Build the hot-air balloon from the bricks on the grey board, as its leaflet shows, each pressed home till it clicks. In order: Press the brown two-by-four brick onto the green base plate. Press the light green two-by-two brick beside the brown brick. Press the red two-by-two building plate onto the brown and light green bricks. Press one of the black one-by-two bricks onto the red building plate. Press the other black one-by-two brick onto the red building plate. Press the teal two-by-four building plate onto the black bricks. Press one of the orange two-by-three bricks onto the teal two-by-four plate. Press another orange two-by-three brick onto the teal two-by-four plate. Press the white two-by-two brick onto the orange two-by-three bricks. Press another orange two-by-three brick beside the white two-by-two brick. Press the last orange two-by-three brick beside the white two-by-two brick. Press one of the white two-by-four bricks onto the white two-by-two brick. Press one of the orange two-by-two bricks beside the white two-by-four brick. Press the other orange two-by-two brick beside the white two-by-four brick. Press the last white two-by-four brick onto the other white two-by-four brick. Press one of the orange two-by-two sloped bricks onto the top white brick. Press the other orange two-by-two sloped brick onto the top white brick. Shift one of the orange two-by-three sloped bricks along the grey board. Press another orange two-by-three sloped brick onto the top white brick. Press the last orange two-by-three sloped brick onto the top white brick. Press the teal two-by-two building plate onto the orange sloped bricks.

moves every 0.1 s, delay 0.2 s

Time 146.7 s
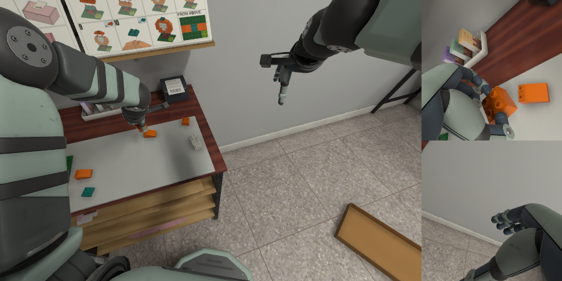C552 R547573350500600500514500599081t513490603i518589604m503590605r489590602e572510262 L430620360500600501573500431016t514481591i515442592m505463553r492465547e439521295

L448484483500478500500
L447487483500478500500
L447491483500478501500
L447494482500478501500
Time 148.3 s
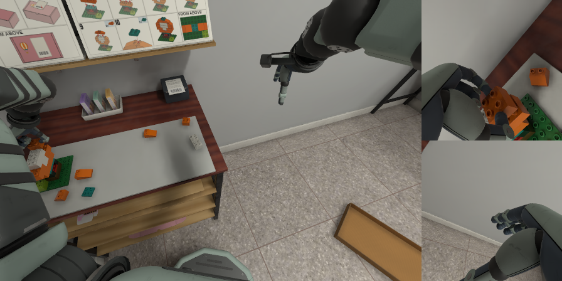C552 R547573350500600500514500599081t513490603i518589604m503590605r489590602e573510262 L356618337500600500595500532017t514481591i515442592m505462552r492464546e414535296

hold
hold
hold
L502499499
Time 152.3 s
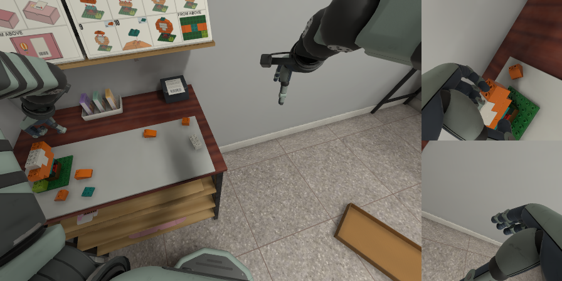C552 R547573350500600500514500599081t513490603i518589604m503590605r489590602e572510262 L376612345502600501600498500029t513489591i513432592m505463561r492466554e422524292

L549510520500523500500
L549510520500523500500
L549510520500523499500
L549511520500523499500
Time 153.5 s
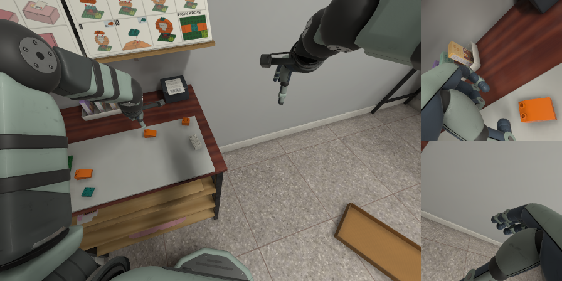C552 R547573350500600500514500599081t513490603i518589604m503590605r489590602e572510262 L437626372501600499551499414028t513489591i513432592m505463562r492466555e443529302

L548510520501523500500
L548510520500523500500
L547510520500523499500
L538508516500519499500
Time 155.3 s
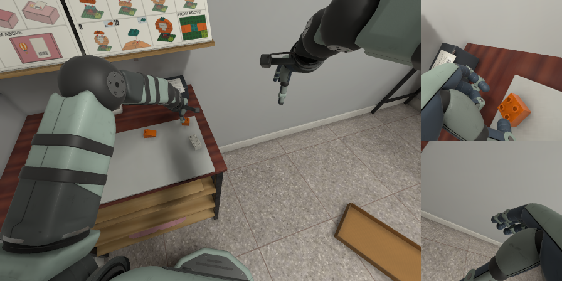C552 R547573349500600500514500599081t513490603i518589604m503590605r489590602e572510262 L472634388500600500493500400028t513489591i513432592m505463562r492466555e454542309

L500505499500499500500
L500511499500498500500t500498500i500502500
L500516498t500497500
L500516499501499500500t500494499i501505499m500500499r500500499
L500514498t500497500i500503500m500500501r500500501
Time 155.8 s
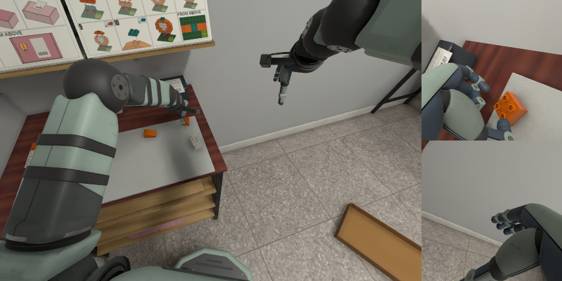C552 R547573350500600500514500599081t513490603i518589604m503590605r489590602e572510262 L472638388500600499495500400026t513488591i513434592m505463562r492466555e454545310

L500509499t501495500i501505500
Lt501493500i500505500m500500501r500500501
L500500499t501493500
Lt500498500
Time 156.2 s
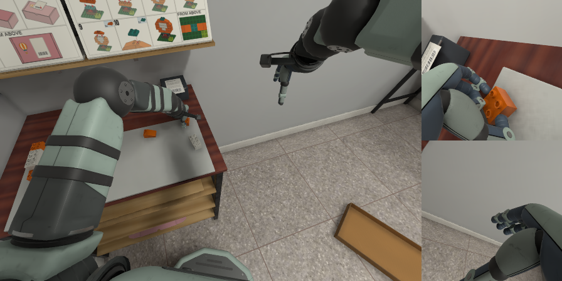C552 R547573349500600500514500599081t513490603i518589604m503590605r489590602e572510262 L472643388500600500496500400018t514482591i514439591m505463563r492466556e455548311

Lt500502499i501504499m500500499r500500499
Lt500499498i501508497m500500497r500500497
Lt500494497i501509496
Li501507497m500500497
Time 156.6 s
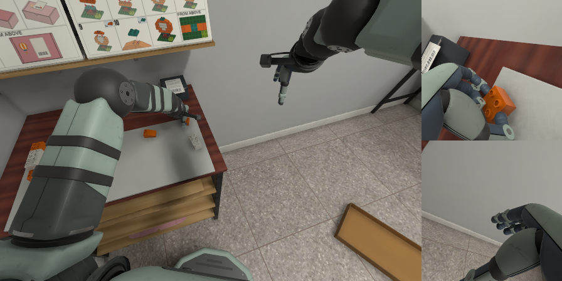C552 R547573349500600500514500599081t513490603i518589604m503590605r489590602e572510262 L472643388500600500496500400017t514482590i514441591m505463562r492466555e455548311

Lt501490497i502510497m500500497r500500498
L498498498500499500500t501489497i502511496r500500498
L490492492500495500500t501488496i502513495m500500497r500500498
L479485485500490501500t501487496i502514495r500500498
L469477477500484501500m500500497r500500498
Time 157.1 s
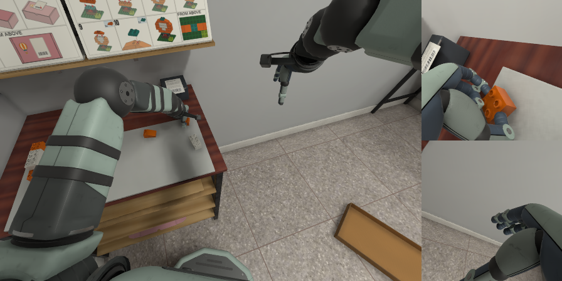C552 R547573349500600500514500599081t513490603i518589604m503590605r489590602e572510262 L472642387500600500497500400016t514481590i515441591m505463558r492466552e454546311

L462473473500480501500r500500498
L459471471500479500500
L459472471500479500500m500499498r500499498
L459472471500479501500e482475482
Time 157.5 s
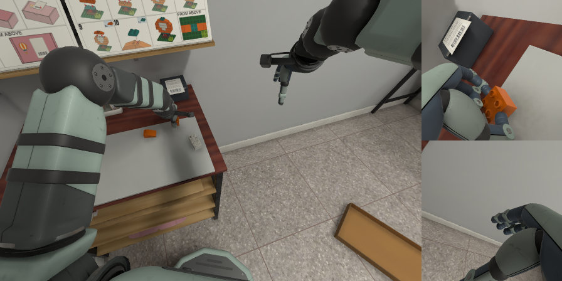C552 R547573349500600500514500599081t513490603i518589604m503590605r489590602e572510262 L458633378500600500521500402016t514481591i514442592m505463555r492466549e449533305

L459472471499479501500e482477481
L459472471499480500500e485478480
L458472471500479500500r500499499e487479479
L459475470500479501500e487483480
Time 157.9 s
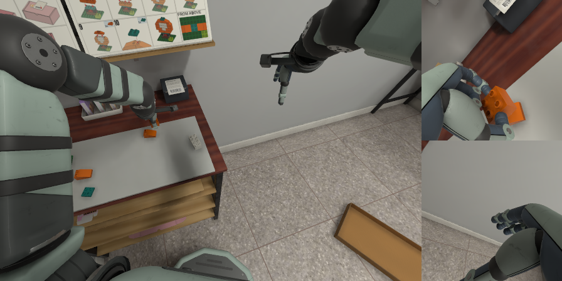C552 R547573350500600500514500599081t513490603i518589604m503590605r489590602e572510262 L441622366500600500550500413016t514481591i514442592m505462553r492465548e441522295

L458477469500478501500
L456481469500477501500
L455484469500477501500
L455489468500477500500
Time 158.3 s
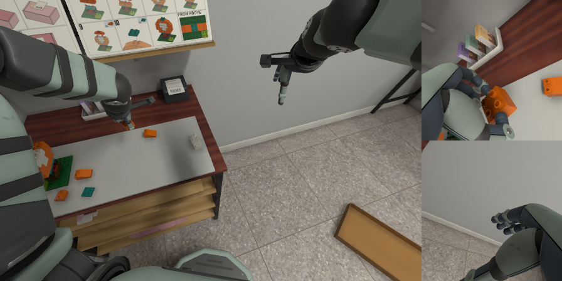C552 R547573350500600500514500599081t513490603i518589604m503590605r489590602e572510262 L423611354500600500575500433016t514481591i514442592m505462553r492464547e435515286

L455492467500477500500
L454496467500477501500
L454499467499476501500
L454501467500476501500
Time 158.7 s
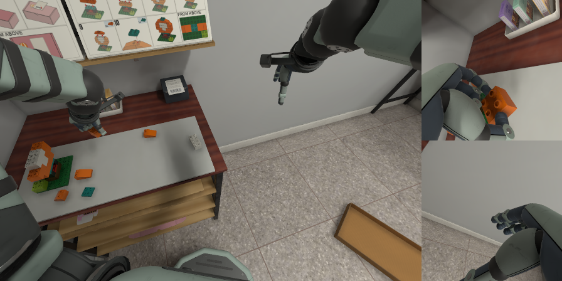C552 R547573350500600500514500599081t513490603i518589604m503590605r489590602e572510262 L404608340500600500593500462016t514481591i514442592m505462553r492464547e428512280

L455502468500476500500
L455502467500477500500
L455502467500477501500
L455505467500477501500
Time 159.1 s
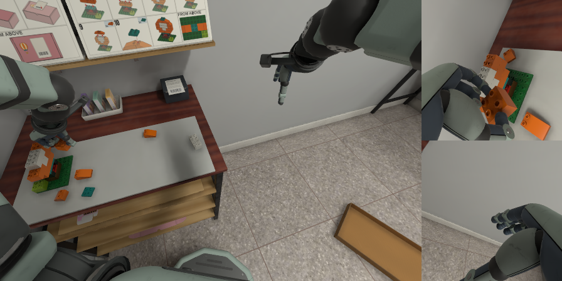C552 R547573350500600500514500599081t513490603i518589604m503590605r489590602e572510262 L384609327501600500600499497016t514481591i514442592m505462553r492464547e420514278

L459510470500478501500
L473517480500486501500
L488521490500493500500
L497514496
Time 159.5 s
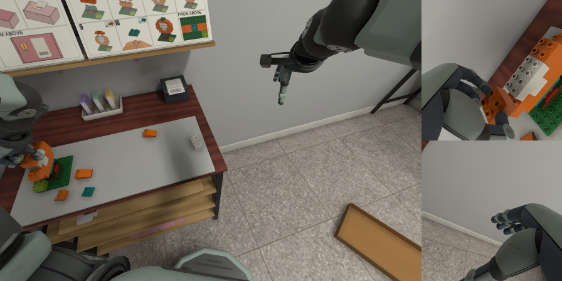C552 R547573350500600500514500599081t513490603i518589604m503590605r489590602e572510262 L366612314500600500596500529016t514481591i514442592m505462553r492464547e412519278

hold
hold
hold
hold
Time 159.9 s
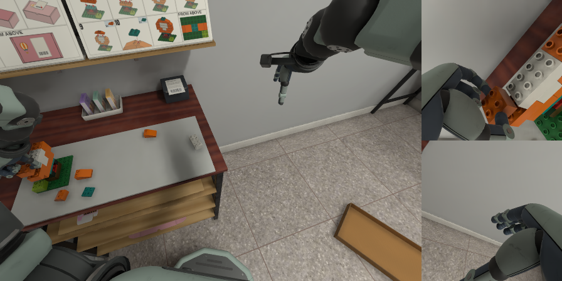C552 R547573350500600500514500599081t513490603i518589604m503590605r489590602e573510262 L364618312500600500595500532016t514481591i514442592m505462553r492464547e411521279

hold
hold
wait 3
L502499499
hold
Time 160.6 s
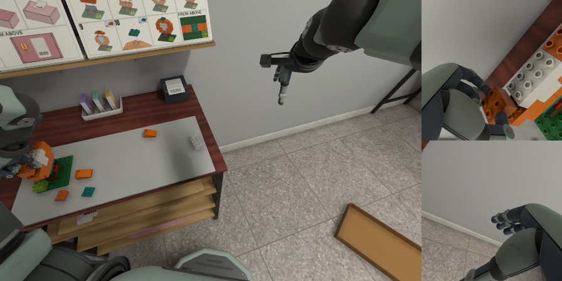C552 R547573350500600500514500599081t513490603i518589604m503590605r489590602e572510262 L364618312500600500595500532016t514481591i514442592m505462553r492464547e411521279

hold
hold
L500501500501500500500
L500503501
L500505501501500500500
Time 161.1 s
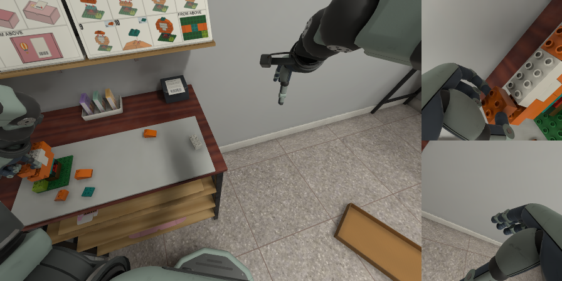C552 R547573350500600500514500599081t513490603i518589604m503590605r489590602e572510262 L364618313500600500595500531016t514481591i514442592m505462553r492464547e410521279

L500505501502499500500
L500504500
L500502499
L501503499
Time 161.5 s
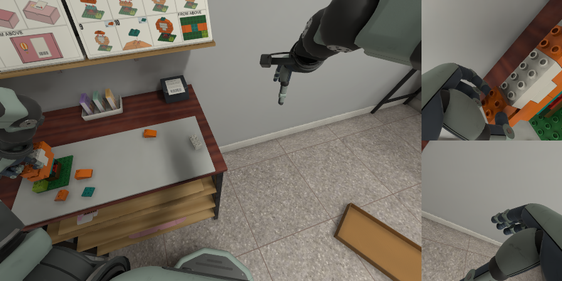C552 R547573350500600500514500599081t513490603i518589604m503590605r489590602e572510262 L364620314500600502595499532016t514481591i514442592m505462553r492464547e409523280

L501504499
L501505499
L501507500
L501509500
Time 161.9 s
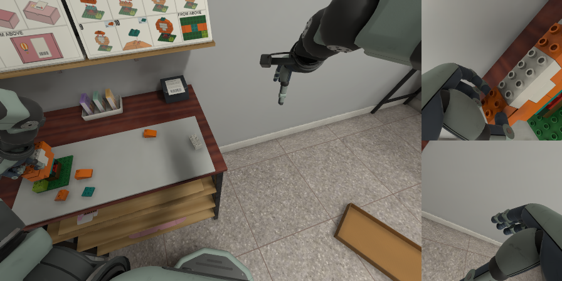C552 R547573350500600500514500599081t513490603i518589604m503590605r489590602e572510263 L363621314500600502595500532016t514481591i514442592m505462553r492464547e409523281

L501509500
L501508500
hold
hold
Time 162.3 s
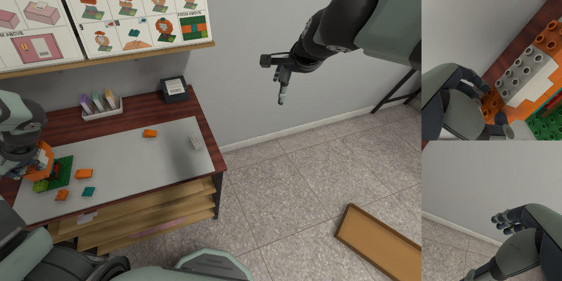C552 R547573350500600500514500599081t513490603i518589604m503590605r489590602e572510263 L363623314499600502595500532016t514481590i514441592m505462553r492464547e408525282

hold
L501501499t501490497i502511495
L501498499t500497499i500504499
Lt500501500i499500500
L501497499i500499500
L501496499t500502500i500499500
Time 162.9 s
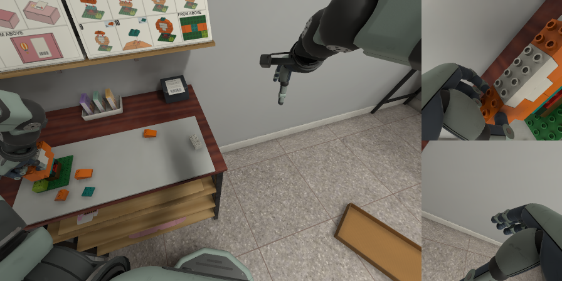C552 R547573350500600500514500599081t513490603i518589604m503590605r489590602e572510262 L364623314500600502595499532017t514481591i514441592m505462553r492464547e409524281

L501494499500501500500i500499500
L502483499t500503500i500497500
L506472501500504500500t499506499i499492499m500501503r500501502
L519470506500513500500t499506500m500500505r500501504e511481484
